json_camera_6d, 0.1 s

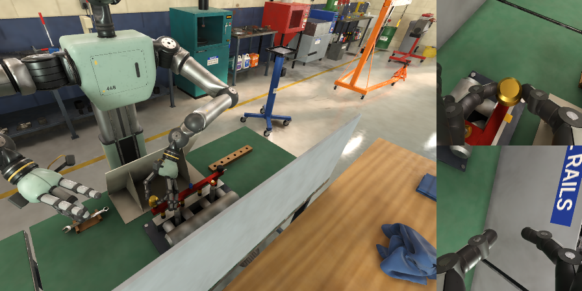R -335 171 536, 67 70 25, 65 -39 -65, 29, tips 0 -24 145, 23 102 130, 0 23 147, -23 102 130. L -229 187 781, -36 93 -13, -90 -30 31, 23, tips 0 21 144, 23 -85 143, 0 -20 146, -23 -77 145. Base. Camera 833, 5 -79 -61
{"right": {"position": [-0.335, 0.171, 0.536], "rotation": [0.355, -0.602, 0.715, 0.650, -0.391, -0.652], "gripper": 0.029, "thumb": [0.000, -0.024, 0.145], "index": [0.023, 0.102, 0.130], "middle": [0.000, 0.023, 0.147], "ring": [-0.023, 0.102, 0.130]}, "left": {"position": [-0.229, 0.187, 0.781], "rotation": [-0.245, -0.223, -0.944, -0.902, -0.305, 0.306], "gripper": 0.023, "thumb": [0.000, 0.021, 0.144], "index": [0.023, -0.085, 0.143], "middle": [0.000, -0.020, 0.146], "ring": [-0.023, -0.077, 0.145]}, "base": [0.000, 0.000, 0.000]}

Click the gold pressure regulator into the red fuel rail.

{"right": {"position": [-0.335, 0.171, 0.535], "rotation": [0.355, -0.601, 0.716, 0.650, -0.391, -0.651], "gripper": 0.029, "thumb": [0.000, -0.024, 0.145], "index": [0.023, 0.102, 0.130], "middle": [0.000, 0.022, 0.147], "ring": [-0.023, 0.102, 0.129]}, "left": {"position": [-0.227, 0.187, 0.782], "rotation": [-0.245, -0.223, -0.944, -0.902, -0.305, 0.306], "gripper": 0.008, "thumb": [0.000, 0.003, 0.137], "index": [0.023, -0.085, 0.143], "middle": [0.000, 0.008, 0.134], "ring": [-0.023, -0.077, 0.145]}, "base": [0.000, 0.000, 0.000]}
